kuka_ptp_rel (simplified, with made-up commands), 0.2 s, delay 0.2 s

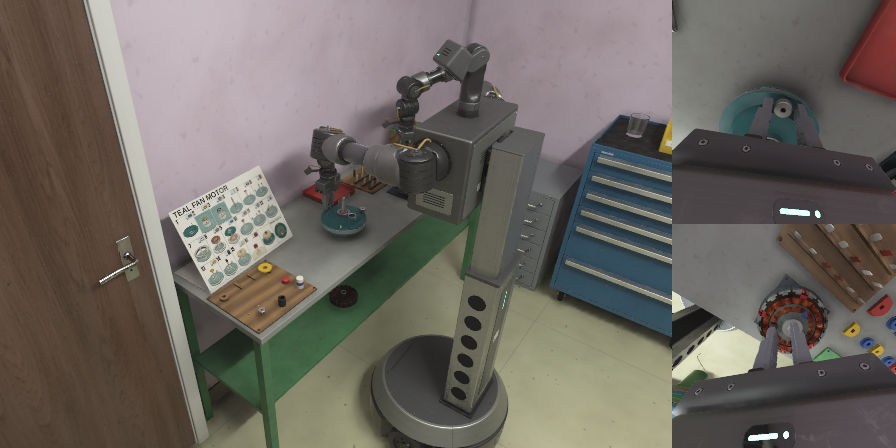R joints 108 53 -120 117 -71 3 -75, 448 -367 185, 0 1 -100, 73 -68 -1, 19. L joints 84 -8 -110 55 -71 5 -23, 571 1 73, 0 0 -100, 4 -100 0, 31. Torso joints 804. Base. Camera -487 1381 1121, 50 -67 -55, -80 -59 0

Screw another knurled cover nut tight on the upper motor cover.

R: PTP_REL {A1 -0.06, A2 0.08, A3 -0.03, A4 -0.04, A5 0.06, A6 -0.06, A7 -0.12}
L: PTP_REL {A1 0.73, A2 -0.34, A3 -1.81, A4 0.48, A5 1.04, A6 1.31, A7 23.23}
